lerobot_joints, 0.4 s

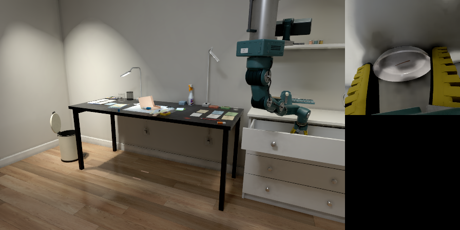R joints -8 22 39 24 15 -60 -33, 587 76 664, 38 28 -88, -59 80 0, 76. Torso joints 261. Base. Camera -985 -842 1219, 46 85 -24, 88 -47 0
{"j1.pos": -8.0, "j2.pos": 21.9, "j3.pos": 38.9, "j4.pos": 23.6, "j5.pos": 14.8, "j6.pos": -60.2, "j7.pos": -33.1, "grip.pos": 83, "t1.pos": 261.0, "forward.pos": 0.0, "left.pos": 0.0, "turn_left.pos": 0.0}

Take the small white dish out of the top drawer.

{"j1.pos": -5.9, "j2.pos": 7.0, "j3.pos": 54.3, "j4.pos": 32.6, "j5.pos": 14.6, "j6.pos": -69.8, "j7.pos": -32.7, "grip.pos": 72, "t1.pos": 261.1, "forward.pos": 0.0, "left.pos": 0.0, "turn_left.pos": 0.0}
